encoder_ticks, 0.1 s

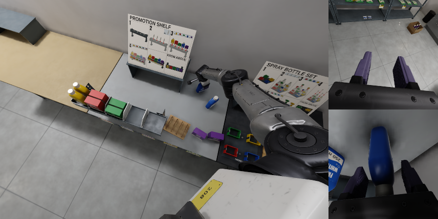R joints 42 42 -87 28 78 -47 -74, 432 -622 921, -10 -29 -95, 95 -32 0, 66. L joints 52 118 -105 118 9 -68 -34, 130 758 1282, 5 89 -46, 99 1 13, 44. Torso joints 677. Base. Head -40 69. Camera 203 -36 1800, 28 -23 -93, -65 -76 0
2522,2525,1054,2365,2932,1512,1203,66,2641,3387,852,3390,2145,1276,1659,44,677,0,0,2048,1591,2830

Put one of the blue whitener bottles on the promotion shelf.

2518,2512,1058,2341,2936,1518,1190,66,2641,3386,852,3390,2145,1276,1659,44,677,0,0,2048,1592,2830
